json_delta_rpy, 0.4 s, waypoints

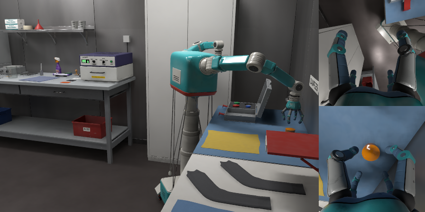R 422 -619 78, 0 1 -100, 53 -85 -1, 80, tips 0 -46 123, 47 0 123, 0 46 123, -46 0 123. L 320 220 288, 1 0 -100, 0 -100 0, 126, tips 0 73 123, 73 0 123, 0 -73 123, -73 0 123. Base. Camera -831 -2099 628, 25 93 -25, 96 -26 -1

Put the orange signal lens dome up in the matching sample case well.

{"right": {"position": {"x": -5.1, "y": -3.2, "z": -55.9}, "rotation": {"roll": -0.2, "pitch": -0.4, "yaw": 0.0}, "thumb": {"thumb_x": 0.0, "thumb_y": -0.4, "thumb_z": 0.0}, "index": {"index_x": 0.1, "index_y": 0.0, "index_z": 0.2}, "middle": {"middle_x": 0.0, "middle_y": 0.5, "middle_z": 0.0}, "ring": {"ring_x": -0.5, "ring_y": 0.0, "ring_z": 0.0}}, "left": {"position": {"x": -0.5, "y": 0.1, "z": 0.2}}, "base": {"forward": 0.1, "left": 0.0, "turn_left": 0.0}}
